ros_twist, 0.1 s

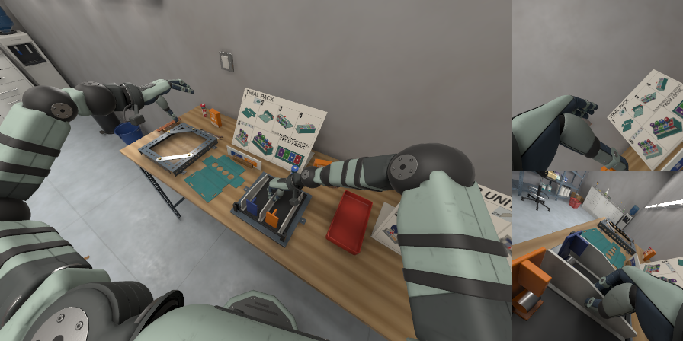R 500 38 50, -16 11 -98, 43 90 3, 0, tips 13 32 104, 21 42 106, 4 44 104, -8 36 47. L 563 355 372, 51 -33 -79, -74 31 -60, 81, tips 13 10 103, 18 -89 104, 3 -90 105, -11 -90 102. Base. Camera 129 20 636, 64 15 -75, 23 -97 0

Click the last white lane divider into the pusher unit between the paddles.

right_twist: {linear: {x: 0.000, y: 0.000, z: 0.000}, angular: {x: 0.00, y: 0.00, z: 0.00}}
right_gripper: {position: 0.000}
right_thumb: {thumb_x: -0.010, thumb_y: -0.090, thumb_z: 0.020}
right_index: {index_x: 0.005, index_y: 0.040, index_z: 0.010}
right_middle: {middle_x: -0.005, middle_y: 0.031, middle_z: 0.010}
right_ring: {ring_x: 0.000, ring_y: 0.000, ring_z: 0.000}
left_twist: {linear: {x: 0.000, y: 0.000, z: 0.000}, angular: {x: 0.00, y: 0.00, z: 0.00}}
left_gripper: {position: 0.081}
left_thumb: {thumb_x: 0.000, thumb_y: 0.000, thumb_z: 0.000}
left_index: {index_x: 0.000, index_y: 0.000, index_z: 0.000}
left_middle: {middle_x: 0.000, middle_y: 0.000, middle_z: 0.000}
left_ring: {ring_x: 0.000, ring_y: 0.000, ring_z: 0.000}
cmd_vel: {linear: {x: 0.000, y: 0.000}, angular: {z: 0.00}}
